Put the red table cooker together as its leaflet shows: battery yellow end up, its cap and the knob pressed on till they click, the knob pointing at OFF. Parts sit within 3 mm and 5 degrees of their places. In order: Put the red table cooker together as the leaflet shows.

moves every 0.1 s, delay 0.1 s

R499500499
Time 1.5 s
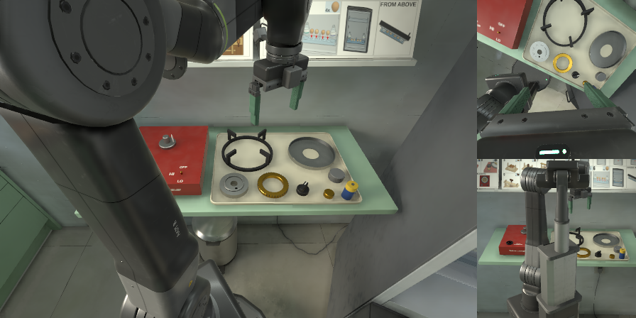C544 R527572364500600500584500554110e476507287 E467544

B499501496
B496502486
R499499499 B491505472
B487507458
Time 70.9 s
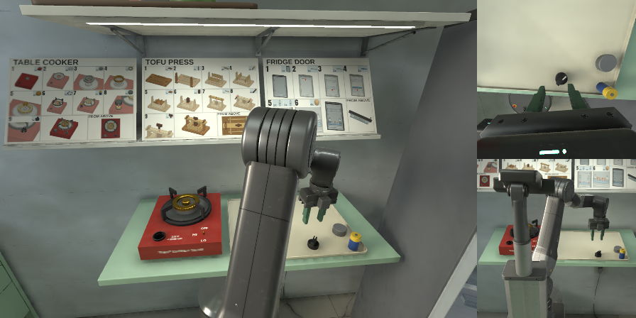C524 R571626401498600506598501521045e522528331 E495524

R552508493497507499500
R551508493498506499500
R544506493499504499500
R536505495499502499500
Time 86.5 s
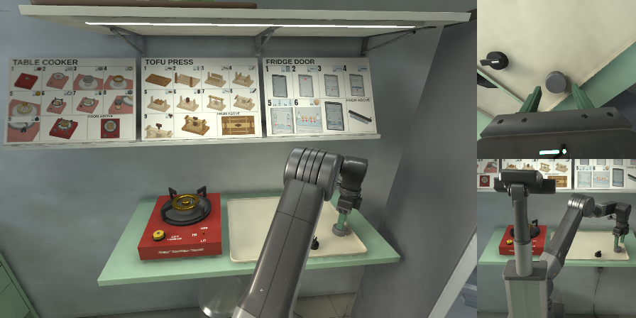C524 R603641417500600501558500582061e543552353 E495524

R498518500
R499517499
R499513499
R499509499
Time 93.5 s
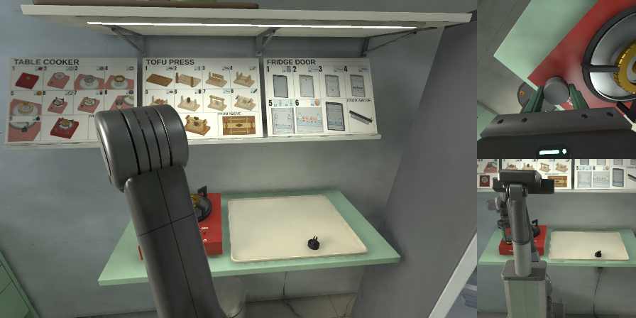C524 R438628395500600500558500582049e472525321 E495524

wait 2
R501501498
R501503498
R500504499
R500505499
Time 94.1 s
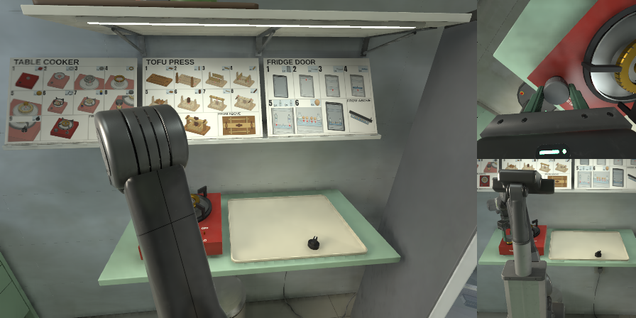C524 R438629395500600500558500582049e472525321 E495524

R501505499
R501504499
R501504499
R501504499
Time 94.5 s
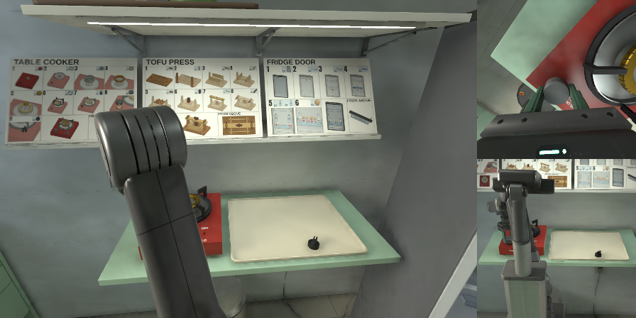C524 R438631395500600500558500582049e471525322 E495524

R501505499
R501505499
R501505499
R501504499
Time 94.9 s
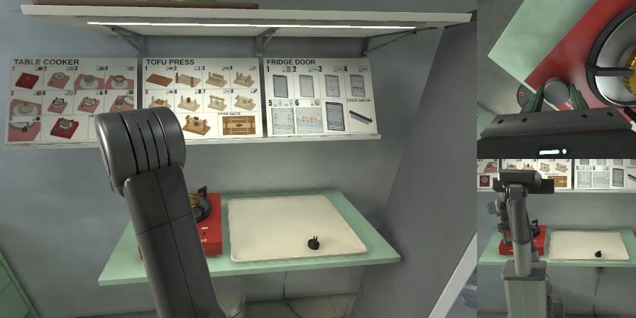C524 R438633395500600500558500582049e471526323 E495524

R500504499
R500505499
R500507499
R500508499
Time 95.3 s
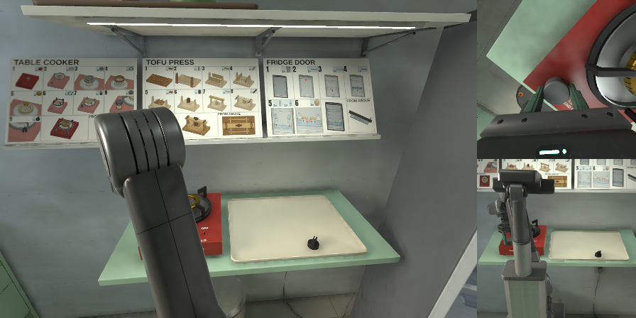C524 R438634395500600500558500582049e470526323 E495524

hold
R500506499
R500504499
R500502499
R500500499
R499498499
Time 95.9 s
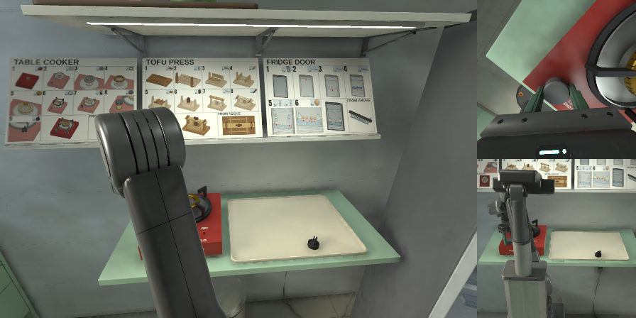C524 R438634395500600500558500582049e470526323 E495524

R499497499
hold
hold
R500499499
hold
hold
hold
R501499499
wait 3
R500499499500500500513
hold
hold
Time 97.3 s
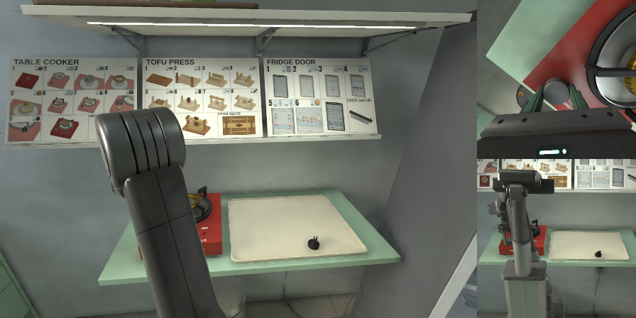C524 R438634395500600500558500582049e470526323 E495524

hold
hold
hold
R501491499
R501483499
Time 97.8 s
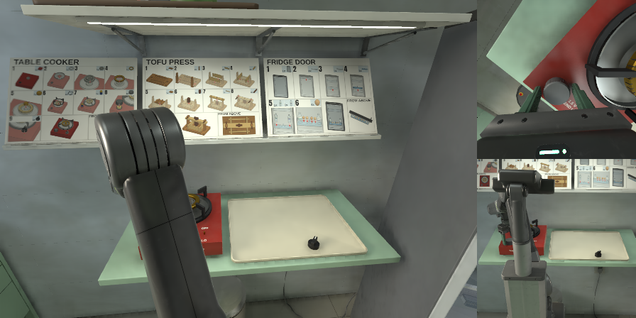C524 R438634395500600500558500582062e470526323 E495524

R507476499500502500500
R516473500500503500489
R531475501500506500500
R543481501500508500500
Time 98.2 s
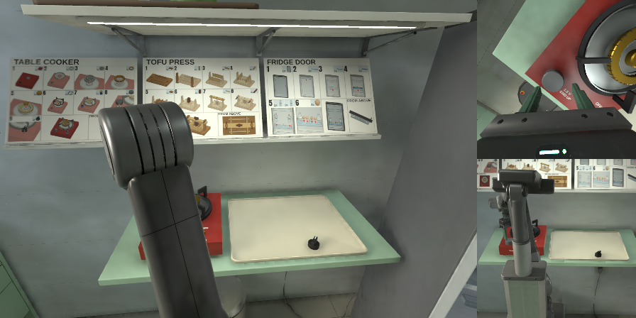C524 R443624395500600500560500580062e474524319 E495524

R550489501500509500500
R552494502500510500500
R553499502500510500500
R553503502500510499500
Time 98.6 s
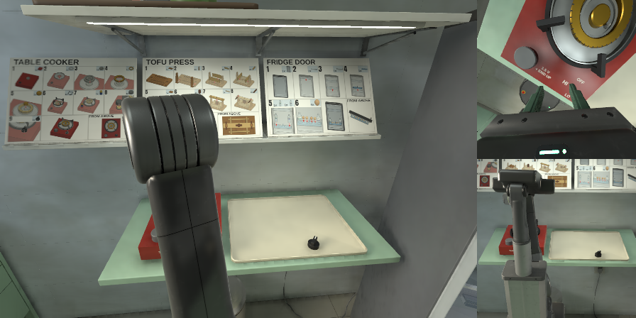C524 R464620396499600500571500570051e483520315 E495524

R553507502500510499500
R552508502500510499500
R552509501500510500500
R552509502500510500500
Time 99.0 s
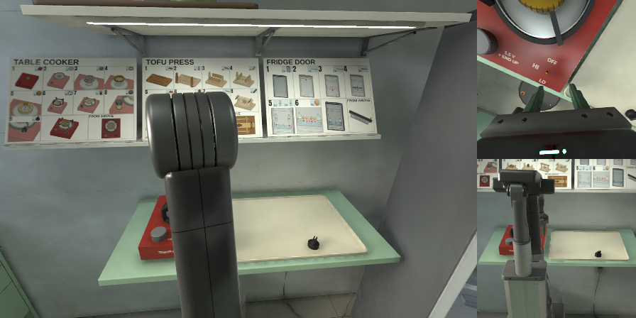C524 R486623397500600500581500559051e490520316 E495524

R552510502500511499500
R552510502500510499500
R552509502501510499500
R552509502501510499500
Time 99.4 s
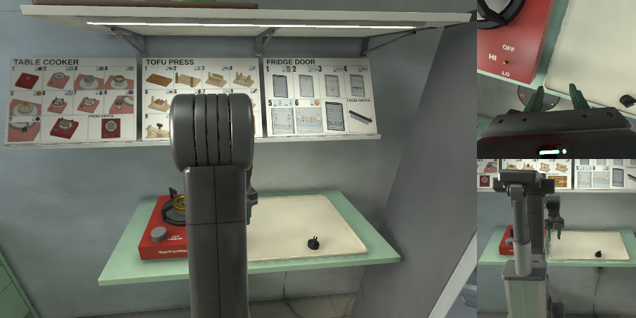C524 R509627398499600500589501546051e496520319 E495524

R551509501500510499500
R551509502500510500500
R551509502500511500500
R552509502500511499500
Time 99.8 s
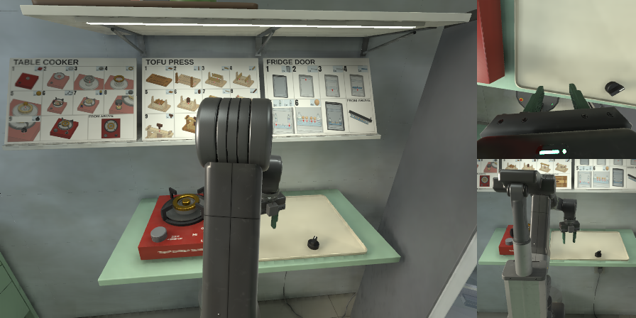C524 R531631398499600500595501532051e504522324 E495524

R552509501500510499500
R551509502500509499500
R550509502500509499500
R548508501500509499500
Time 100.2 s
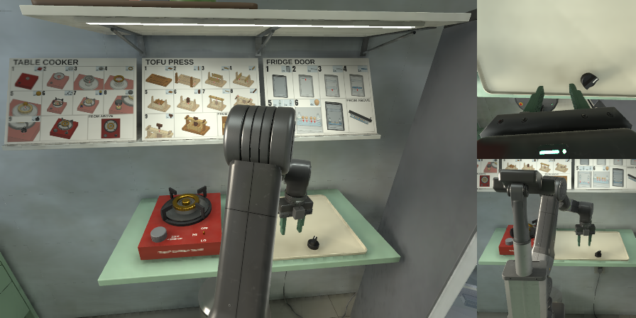C524 R553636400500600500598500517051e513526331 E495524

R541507501500507500500
R533506501501504500500
R523504500501502499500
R514502499500501499500
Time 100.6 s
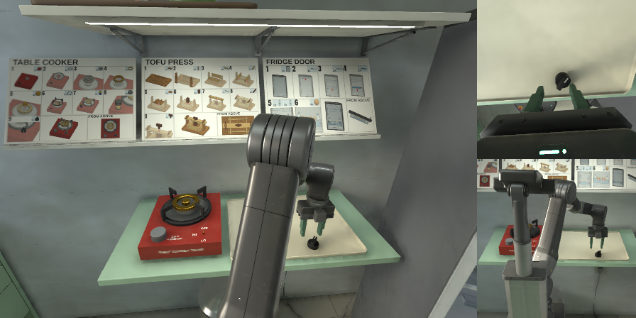C524 R570639400499600500600501509051e522531336 E495524

R506500500
hold
hold
hold
hold
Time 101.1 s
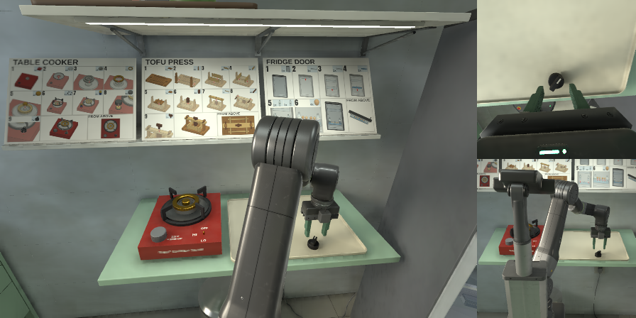C524 R573639400500600500600500508051e525532337 E495524

hold
R497499498
hold
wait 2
R499508499
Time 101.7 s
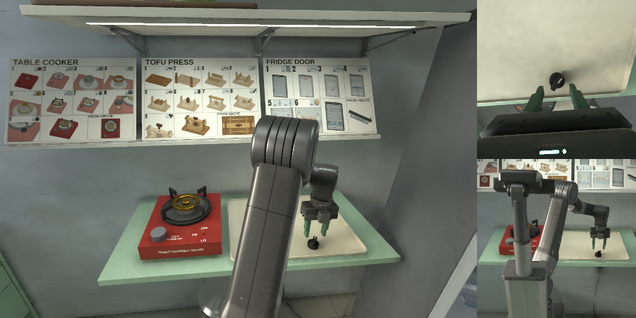C524 R572639400500600500600500508051e524532337 E495524

R499517500
R499522500
R499521499
R499516499
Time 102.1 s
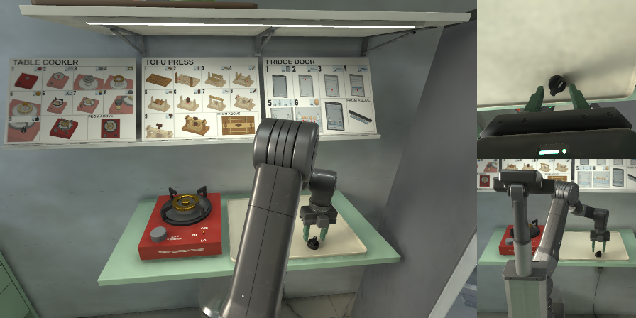C524 R572646400500600500600500508051e526534340 E495524

R500511499
R499505499
hold
R499499499
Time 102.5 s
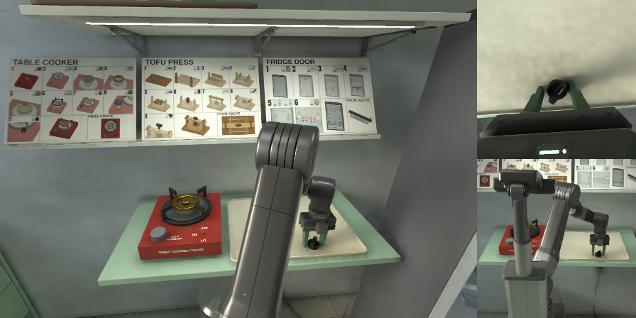C524 R572651400500600500600500508051e527536342 E495524

R500499499500500500460
R500499499500500500460
R499499499500500500460
hold
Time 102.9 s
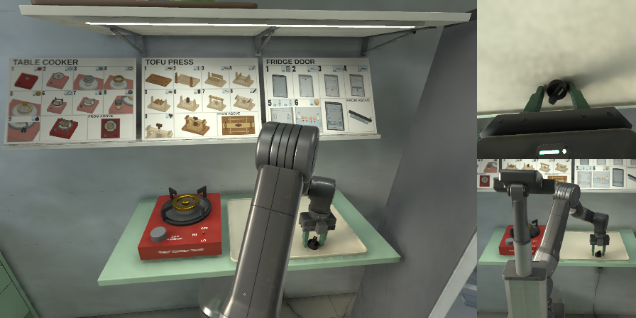C524 R572651400500600500600500508047e527536342 E495524

R499499499501500500461
hold
hold
hold
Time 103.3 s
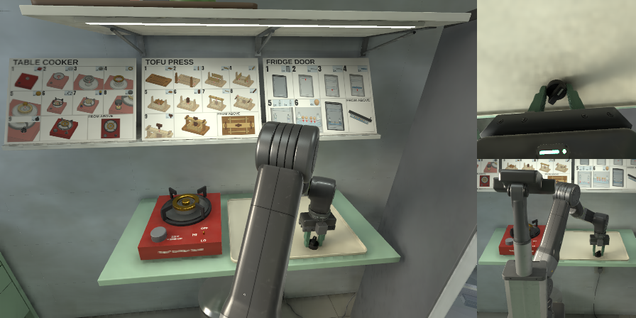C524 R572651400500600500600500508039e527536342 E495524

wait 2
R498490499
R494481499500499500500
R482472498500496499500
R469469498500493500500
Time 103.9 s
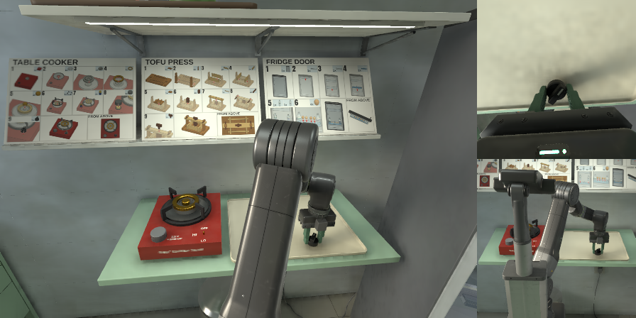C524 R570646400500600500600500509039e525534340 E495524

R458471498500490500500
R452477497499489500500
R449481497500488500500
R447484497500488501500
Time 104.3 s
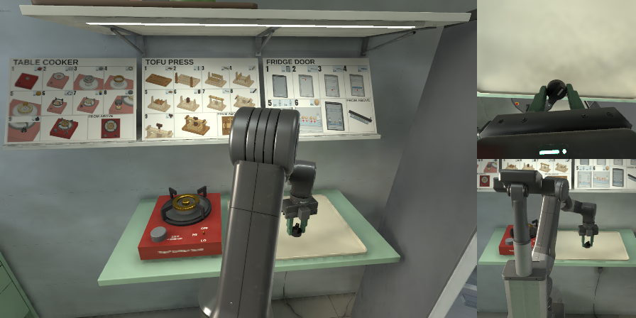C524 R552635400501600500597499524039e515527332 E495524

R447488497500488501500
R446490498500488500500
R446491498500488500500
R446491498500488501500
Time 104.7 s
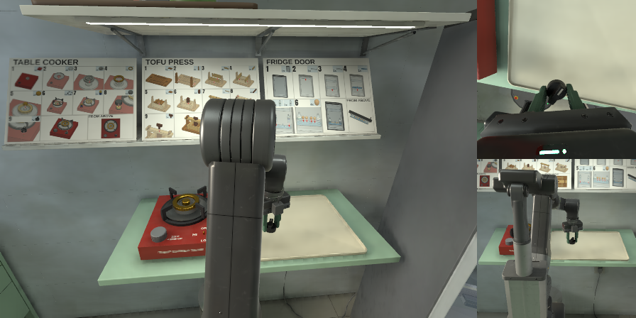C524 R529630399501600500591499541039e505523325 E495524

R447491498500488501500
R447491497500488500500
R446493497500488500500
R446494498500488501500
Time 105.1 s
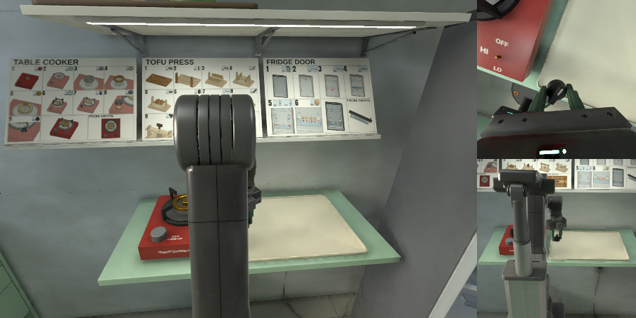C524 R506627399501600500582499557039e497521320 E495524

R447497498500488501500
R450500497500489501500
R457505497500492501500
R465508498500495501500
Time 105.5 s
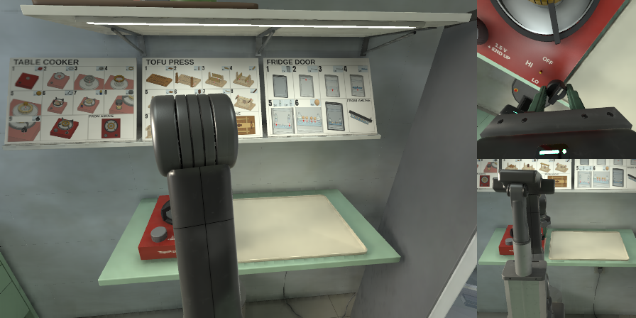C524 R484626398500600500571500570039e490520318 E495524

R477509498500497500500
R486507498
R494504498
hold
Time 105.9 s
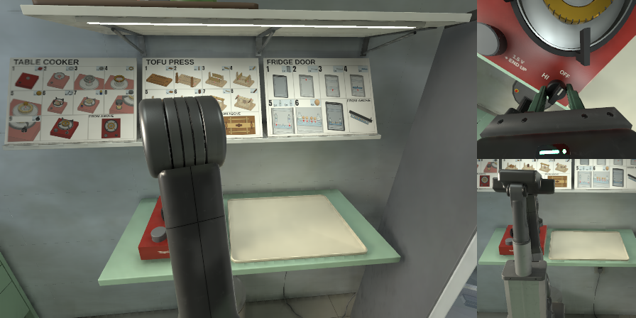C524 R475630398501600500569499573039e486521320 E495524

hold
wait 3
R502499500
hold
hold
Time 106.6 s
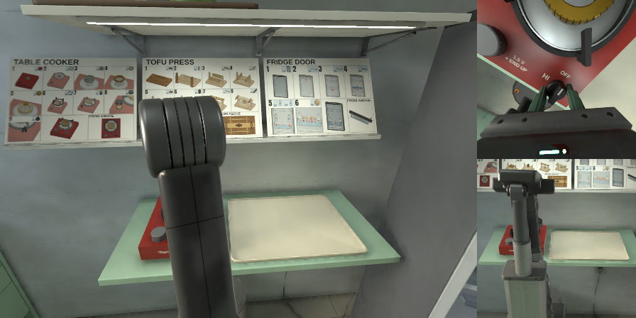C524 R475630398500600500569500572039e486522320 E495524

hold
R500501499
R501502499
R501503499
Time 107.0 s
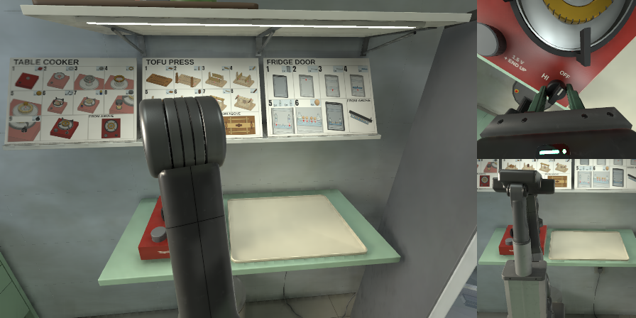C524 R475630398500600500569500572039e486522320 E495524

R501503499
R500504499
R500504499
R500504499
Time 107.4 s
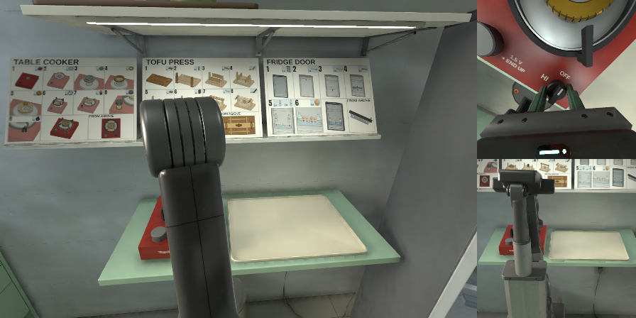C524 R476632398500600500569500572039e486522321 E495524

R500504499
R500504499
R501504499
R501505499
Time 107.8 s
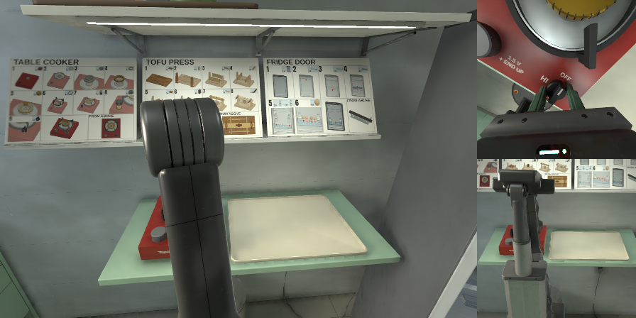C524 R475634398500600500569500572039e485522322 E495524

R500505499
R500506499
R500508499
R500509499
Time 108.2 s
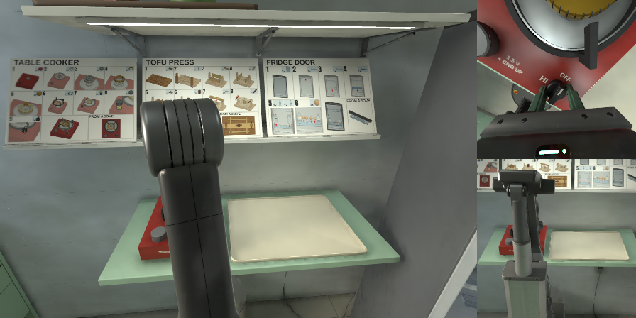C524 R476635398500600501569499573039e485523323 E495524

hold
R500507499
R500505499
R500503499
R500500499
R500499499
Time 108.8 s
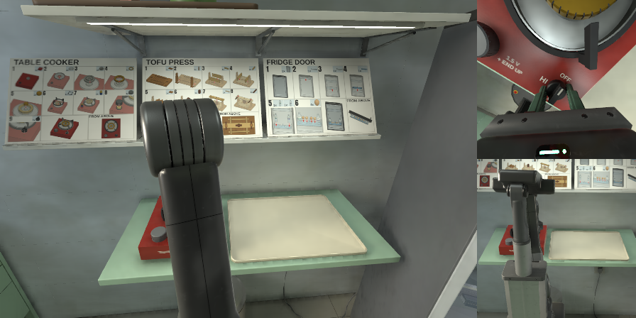C524 R476635398500600500569499573039e485523323 E495524

R500498499
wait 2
R500498499500501501512
hold
R500498499499500500500
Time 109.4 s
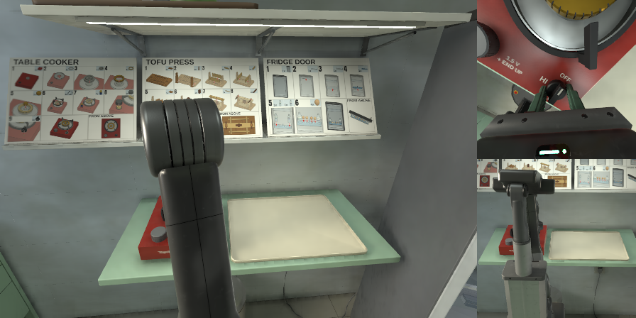C524 R476635398500600501569499572040e485523322 E495524

hold
hold
hold
R501492499
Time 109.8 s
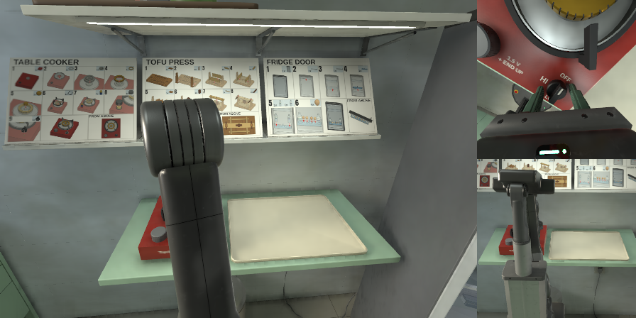C524 R475634398500600500569500572051e485523323 E495524

R502484499
R506474499501502500500
R513468499501505500539
R527467499500510500500
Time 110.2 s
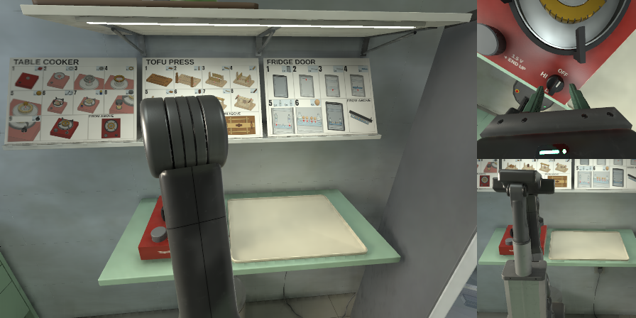C524 R477626398500600501570499571051e487521319 E495524

R539470500500515500500
R547477500500517500500
R551483500500517500500
R553488500500517500500
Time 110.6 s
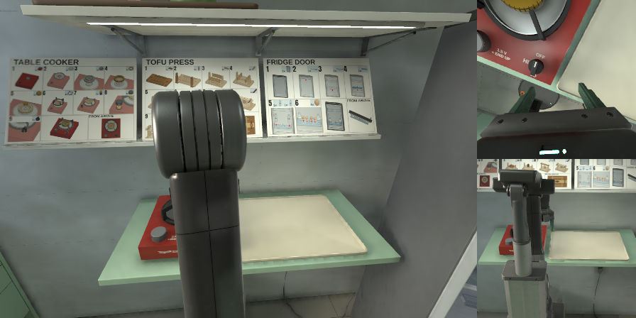C524 R494615398500600500584500554090e493519313 E495524

R553491500500517500500
R553494500500517500500
R553495500500517499500
R553496500499516499500
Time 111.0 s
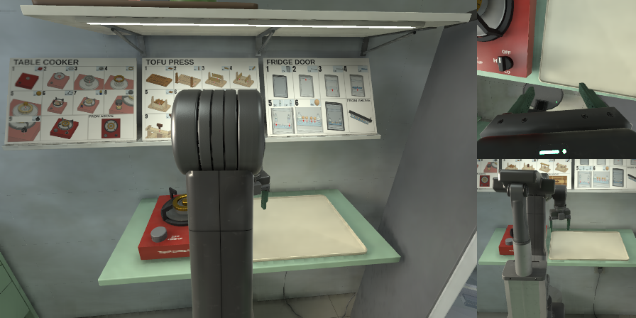C524 R517611398499600501595501531090e499518313 E495524

R550497500500515499500
R544500500500512499500
R535502500500509499500
R524502500
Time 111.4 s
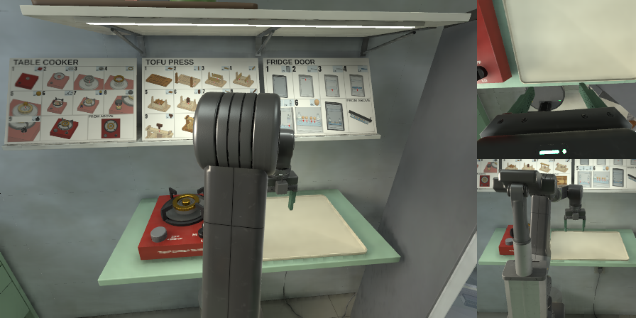C524 R537611398500600500599500511090e505520317 E495524

R515502499500502500500
R507501499
hold
hold
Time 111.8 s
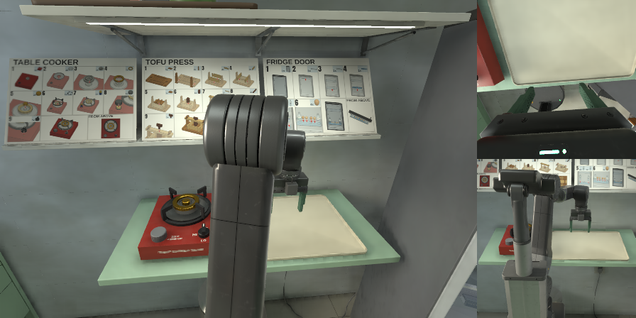C524 R543612398499600500600501508090e508521319 E495524

hold
hold
hold
R498500499
hold
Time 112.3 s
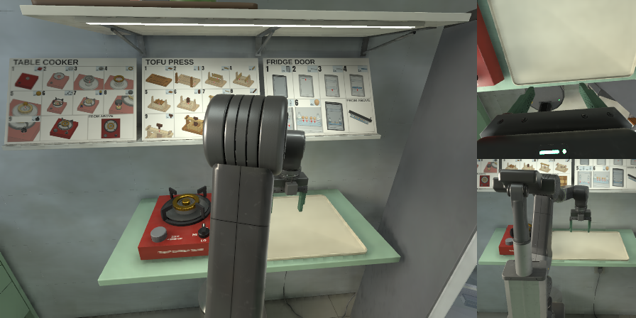C524 R543612398500600500600500508090e508521319 E495524

hold
hold
hold
hold
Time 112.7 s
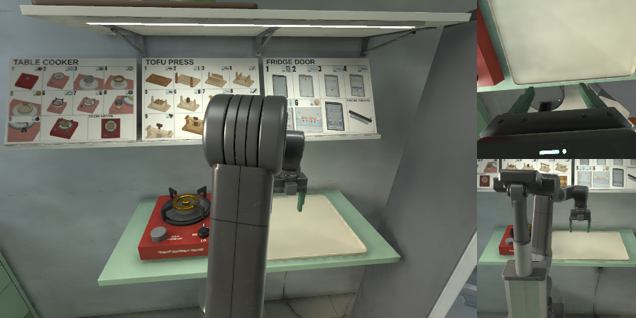C524 R543612398500600500600500508090e508521319 E495524

hold
hold
hold
hold
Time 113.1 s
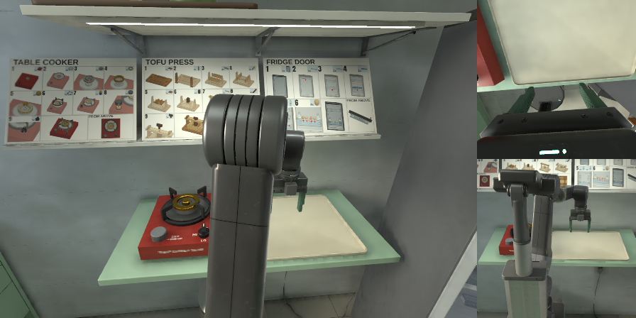C524 R543612398500600500600500508090e508521319 E495524

done
